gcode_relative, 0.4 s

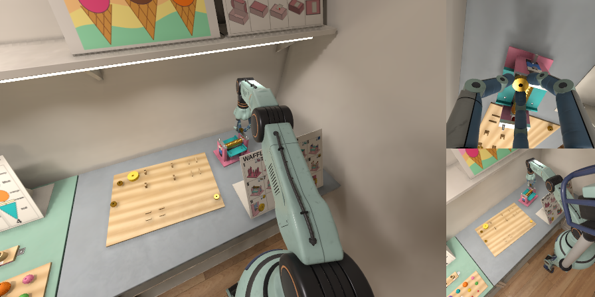R 669 -211 145, 0 0 -100, -99 13 0, 23, tips 0 -20 146, 18 10 147, -16 10 146. Base. Camera 41 177 754, 63 -28 -72, -40 -91 0

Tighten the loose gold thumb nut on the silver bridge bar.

G91 G1 X0.1 Y-0.4 Z0.0 A0.0 B0.0 C34.8 S29.5
M100 (thumb) 0.0 -3.5 0.1
M100 (index) 3.4 2.2 0.1
M100 (middle) -3.3 2.0 0.3
